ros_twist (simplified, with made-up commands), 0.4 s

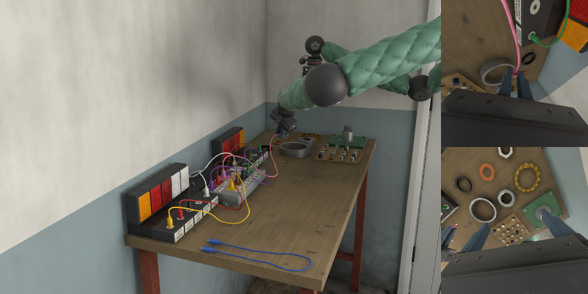R 887 4 255, 0 0 -100, 0 -100 0, 110. L 844 291 121, 49 -36 -79, 86 6 51, 13. Camera -274 1626 604, 71 -64 -30, -67 -74 -3

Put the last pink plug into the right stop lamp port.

right_twist: {linear: {x: 0.001, y: 0.001, z: -0.001}, angular: {x: 0.00, y: 0.00, z: 0.00}}
right_gripper: {position: 0.110}
left_twist: {linear: {x: 0.054, y: 0.105, z: 0.069}, angular: {x: 1.45, y: -0.48, z: -0.83}}
left_gripper: {position: 0.000}
